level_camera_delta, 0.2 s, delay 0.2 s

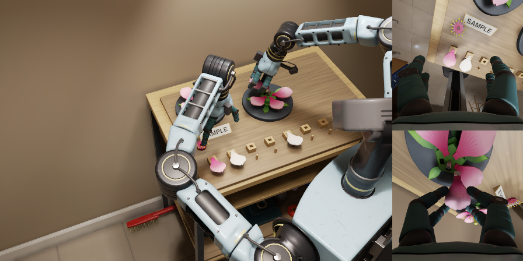R 193 1011 1064, -31 95 9, -26 1 -96, 30, tips 19 -23 131, 19 23 131, -19 24 130, -19 -23 130. L 47 956 822, 0 100 0, 74 0 67, 112, tips 19 66 131, 19 -66 131, -19 -66 131, -19 66 131. Base. Camera 1132, -1 76 65, 100 1 0

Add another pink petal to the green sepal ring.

R502522532501535500485t499508498i500488496m500489497r500510497 L500500500 B500500500
